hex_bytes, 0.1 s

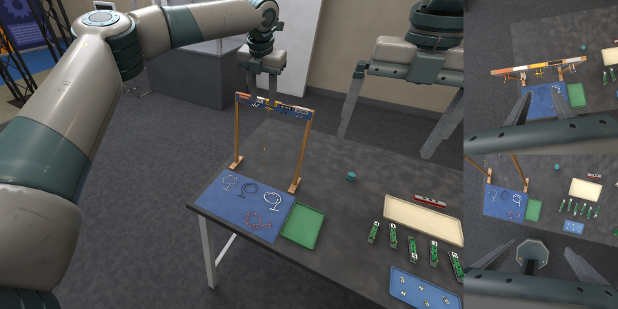R 276 246 349, 0 100 0, 90 0 -44, 128. L 100 330 693, 13 96 23, 86 1 -52, 52. Camera 727, 0 63 78, 100 0 0

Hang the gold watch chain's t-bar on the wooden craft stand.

8008008008008008000007A47FC7B0800800800986
